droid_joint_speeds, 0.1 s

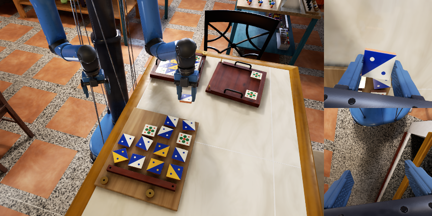R joints -32 -10 125 0 -115 32, 312 -68 1022, 0 0 -100, 0 100 0, 94. L joints 14 12 114 1 -114 -44, 502 320 1096, 20 4 -98, 49 86 13, 51. Torso joints 845. Base. Camera 1154 64 1793, -65 15 -74, 21 98 1

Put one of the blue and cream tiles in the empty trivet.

[0.00, 0.00, 0.00, 0.00, 0.00, 0.00, 0.00, 0.53, 0.09, -0.11, -0.02, -0.03, -0.58, 0.52, 0.000, 0.000, 0.000, 0.00]
